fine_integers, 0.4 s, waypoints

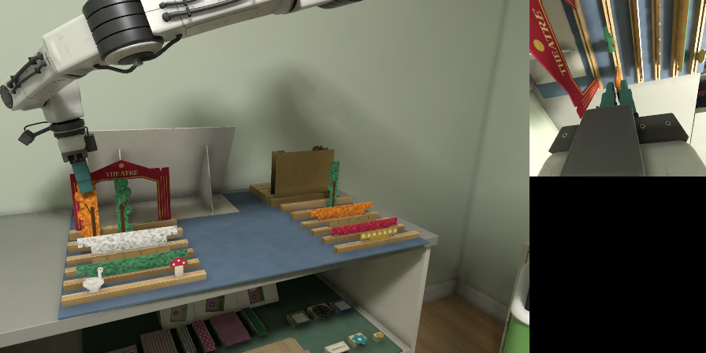R 827 233 165, -8 -15 -99, -88 47 0, 12. Base. Camera -15 637 427, 59 -76 -26, -78 -62 3
82692,23284,16495,15451,-25628,1328,1172,0,0,0

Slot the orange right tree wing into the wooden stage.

82698,23290,16469,15482,-25627,1329,0,-15,11,2
